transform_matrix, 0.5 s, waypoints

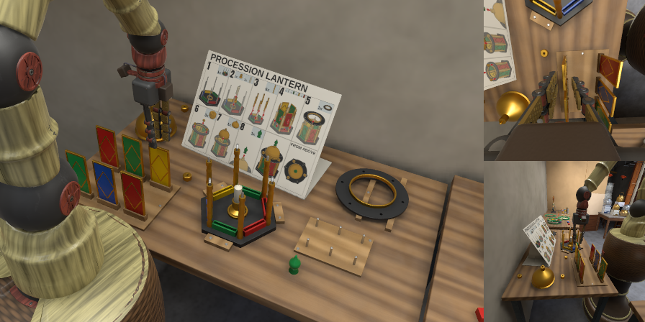R 445 150 183, 0 0 -100, -99 -16 0, 28. Base. Camera -234 -559 929, 64 42 -65, 58 -81 4
matrix: 0.163 -0.987 0.001 0.445 -0.987 -0.163 -0.002 0.150 0.003 0.000 -1.000 0.183; gripper: 0.028
base: 0.000 0.000 0.000

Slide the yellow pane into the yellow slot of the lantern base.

matrix: 0.172 -0.985 -0.032 0.446 -0.985 -0.172 -0.005 0.150 0.000 0.032 -0.999 0.143
